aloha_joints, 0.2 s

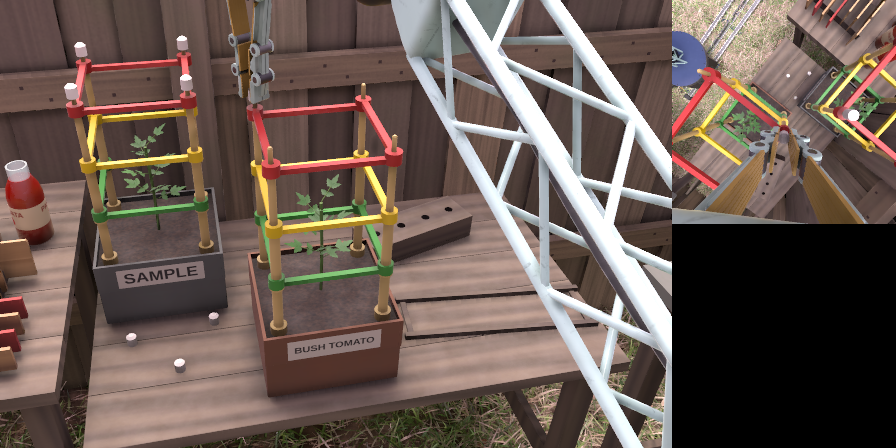R joints 46 58 38 0 84 -108, 759 -750 524, 0 0 -100, 89 -46 0, 18. Torso joints 166. Base. Camera 289 210 1000, 26 -77 -58, -95 -33 1
[0.800, 1.005, 0.666, 0.002, 1.468, -1.889, 0.10, 0.166, 0.000, 0.000, 0.000]

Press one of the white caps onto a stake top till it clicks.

[0.800, 1.005, 0.668, 0.002, 1.466, -1.889, 0.19, 0.166, 0.000, 0.000, 0.000]
